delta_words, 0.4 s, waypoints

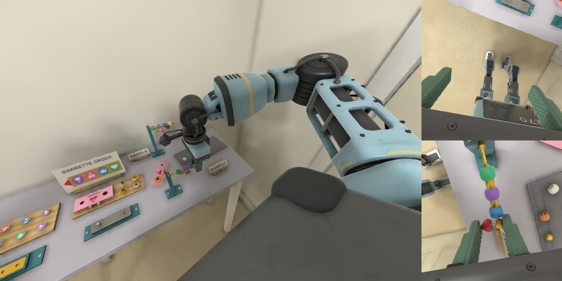R -51 387 323, -2 100 0, -51 -1 86, 30. L -262 109 8, 0 100 0, 80 0 60, 110. Base. Head -37 40. Camera 1350, 0 65 76, 100 0 0

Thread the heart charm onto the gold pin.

R left 5 down 3 near 5 tipaway 12 tipleft 6 close 6 L right 0 E501500
